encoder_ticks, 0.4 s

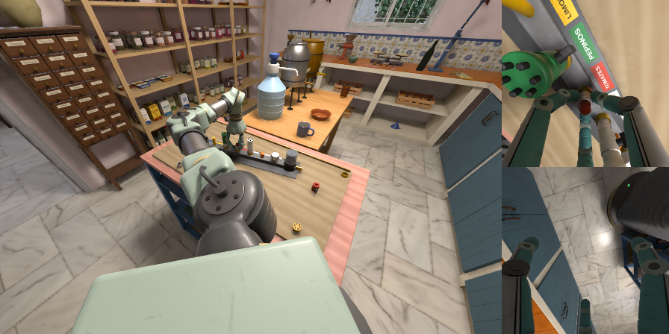R joints 109 69 -86 112 -127 137 84, 396 -380 268, 0 0 -100, 0 100 0, 142, tips 0 -82 147, 71 41 147, -71 41 147. L joints 108 115 -104 68 -133 109 -25, 95 783 74, 0 0 -100, 55 83 0, 20, tips 0 17 147, 16 -9 147, -15 -9 146. Torso joints 358. Base. Head 80 43. Camera 37 83 578, 13 72 -68, 98 -18 0
3289,2836,1065,3322,606,3603,3000,142,0,-82,147,71,41,147,-71,41,147,3279,3355,870,2820,531,3291,1765,20,0,17,147,16,-9,147,-15,-9,146,358,0,0,2048,2955,2536

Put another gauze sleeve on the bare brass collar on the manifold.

3289,2836,1065,3322,606,3603,3000,142,0,-82,147,71,41,147,-71,41,147,3279,3355,871,2821,531,3291,1765,29,0,22,147,19,-11,147,-18,-11,146,358,0,0,2048,2955,2536
